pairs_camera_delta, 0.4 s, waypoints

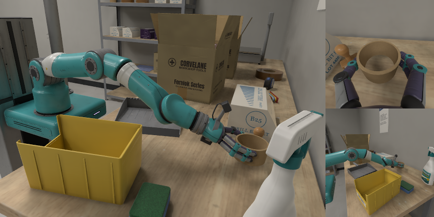R 225 100 598, 90 43 -5, -23 38 -90, 78, tips 0 -48 122, 10 45 123, -10 44 123. Camera 384, 3 -92 -39

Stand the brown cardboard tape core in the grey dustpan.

position x=-44 y=-43 z=+25 rotation rx=-0.7 ry=-5.5 rz=-5.2 grip=-15 thumb thumb_x=+0 thumb_y=+13 thumb_z=+0 index index_x=+0 index_y=-10 index_z=+0 middle middle_x=+0 middle_y=-10 middle_z=+0
